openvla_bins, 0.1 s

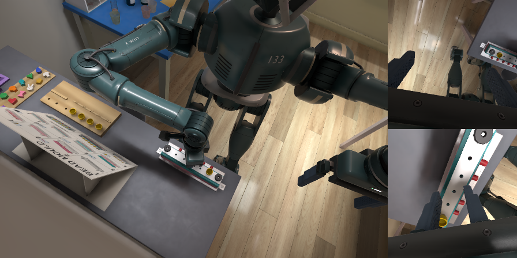R -15 97 721, -13 49 86, -11 -87 48, 35. L 281 128 449, -12 49 86, -93 -36 7, 110. Base. Camera 773, 13 -49 -86

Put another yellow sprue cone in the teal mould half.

112 121 130 128 128 128 81 128 128 128 128 128 128 255 128 128 128
